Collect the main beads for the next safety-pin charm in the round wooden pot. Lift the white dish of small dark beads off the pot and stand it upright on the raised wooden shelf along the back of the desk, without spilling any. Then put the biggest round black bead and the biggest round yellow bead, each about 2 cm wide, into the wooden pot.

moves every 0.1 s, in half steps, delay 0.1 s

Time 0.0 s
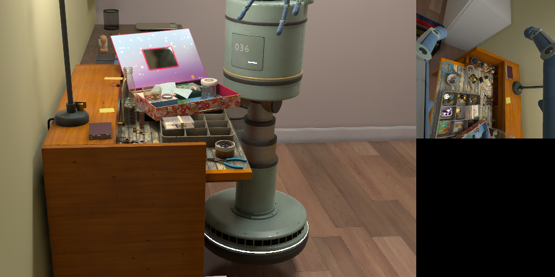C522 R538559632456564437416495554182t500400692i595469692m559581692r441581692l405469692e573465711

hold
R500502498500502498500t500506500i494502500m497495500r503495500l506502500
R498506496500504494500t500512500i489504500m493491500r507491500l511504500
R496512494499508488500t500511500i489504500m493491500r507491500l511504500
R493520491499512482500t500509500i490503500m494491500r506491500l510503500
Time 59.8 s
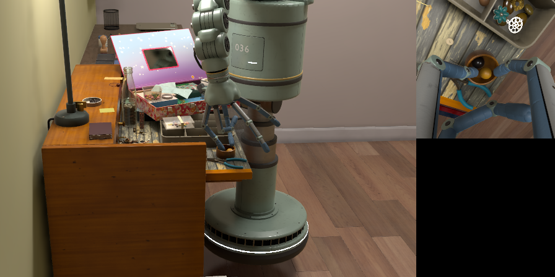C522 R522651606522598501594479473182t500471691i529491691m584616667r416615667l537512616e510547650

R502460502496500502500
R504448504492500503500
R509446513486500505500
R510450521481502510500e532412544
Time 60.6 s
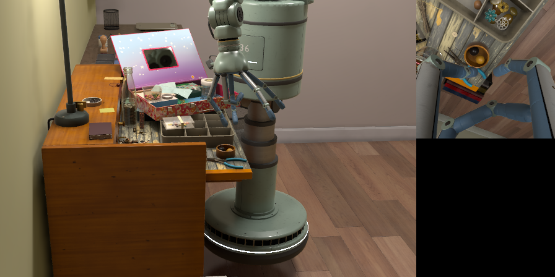C522 R524634611512597479596483476182t500470691i529491691m584616667r416615667l537512616e521521661

R504484524485502507500e578476522
R506480520483504509500e587478511
R507476517483504509500e588482517
R509482515485502509500e571492512
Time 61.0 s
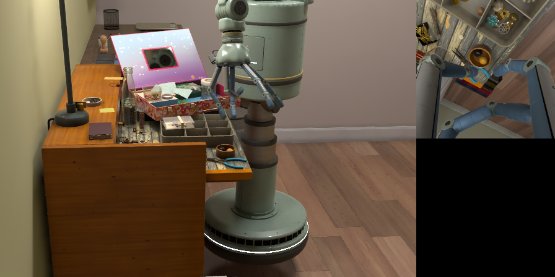C522 R523630615505594466596487476182t500470691i529491691m584616667r416615667l537512616e537516667

R509488509491500507500e549498510
R508494505496500502500e524498504
R506496502498500500500e510498501
Re504498500
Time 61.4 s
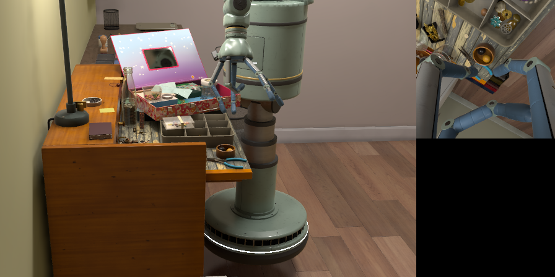C522 R524628617501592460596489476182t500470691i529491691m584616667r416615667l537512616e548515670

hold
hold
hold
hold
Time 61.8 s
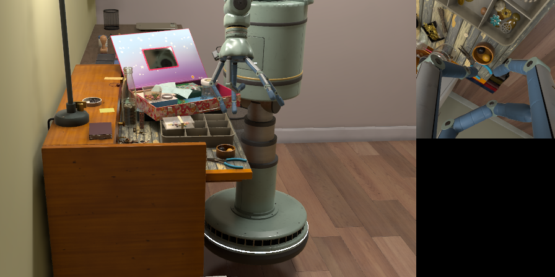C522 R524628616501592460596488476182t500470691i529491691m584616667r416615667l537512616e549515670

hold
hold
hold
hold
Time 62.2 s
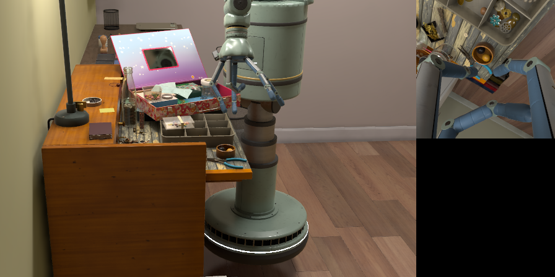C522 R524628616501592460596488476182t500470691i529491691m584616667r416615667l537512616e549515670

hold
hold
hold
hold
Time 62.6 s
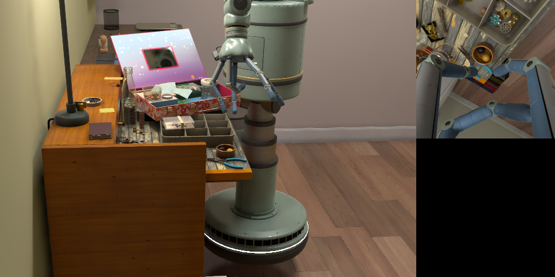C522 R524628616501592460596488476182t500470691i529491691m584616667r416615667l537512616e549515670

done
